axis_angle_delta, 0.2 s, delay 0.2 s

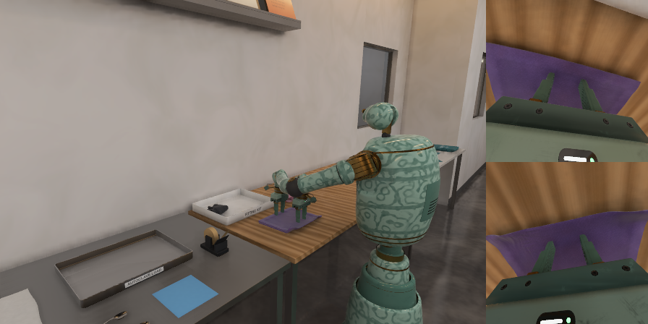R 424 146 33, 0 0 -100, -5 100 0, 49. L 575 149 31, 0 0 -100, 4 -100 0, 48. Base. Camera -495 1449 706, 71 -67 -22, -69 -73 -1

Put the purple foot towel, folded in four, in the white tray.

right position: 0.0 0.0 -0.3; rotation: 0.55 -0.69 -0.47 0.1
left position: -0.1 0.0 -0.3; rotation: 0.32 -0.89 -0.31 0.1
base: 0.0 0.0 0.0
